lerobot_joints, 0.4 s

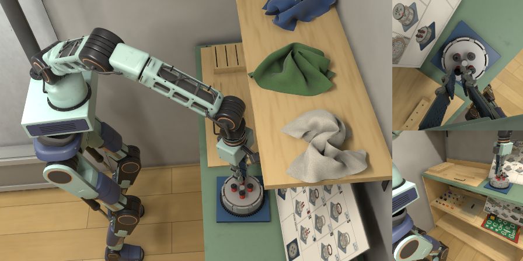R joints 48 51 24 69 -19 59 -163, 561 -354 965, 8 0 -100, -66 -75 -6, 15. Torso joints 397. Base. Camera 476 -1106 2109, -2 63 -77, 99 -8 -9
{"j1.pos": 48.1, "j2.pos": 51.4, "j3.pos": 23.9, "j4.pos": 69.3, "j5.pos": -18.5, "j6.pos": 59.0, "j7.pos": -162.8, "grip.pos": 11, "t1.pos": 397.5, "forward.pos": 0.0, "left.pos": 0.0, "turn_left.pos": 0.0}

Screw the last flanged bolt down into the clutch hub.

{"j1.pos": 48.1, "j2.pos": 51.6, "j3.pos": 23.9, "j4.pos": 69.3, "j5.pos": -18.5, "j6.pos": 58.8, "j7.pos": -162.8, "grip.pos": 0, "t1.pos": 397.5, "forward.pos": -0.2, "left.pos": 0.0, "turn_left.pos": 0.0}
